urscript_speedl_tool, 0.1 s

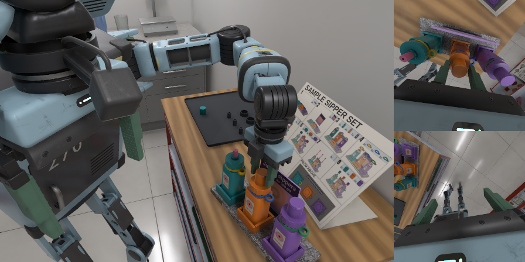R -113 200 193, 0 100 0, -48 0 -88, 110. L 152 457 453, 0 100 -1, 50 0 -87, 43. Base. Camera 658, -1 57 82, 100 2 0

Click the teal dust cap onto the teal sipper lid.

speedl(in_tool([0.000, 0.000, 0.000, 0.00, 0.00, 0.00]), a=5) # right
rq_move(0) # right
speedl(in_tool([0.000, 0.001, -0.065, 0.00, 0.00, 0.00]), a=5) # left
rq_move(156) # left
set_base([0.000, 0.000, 0.00])
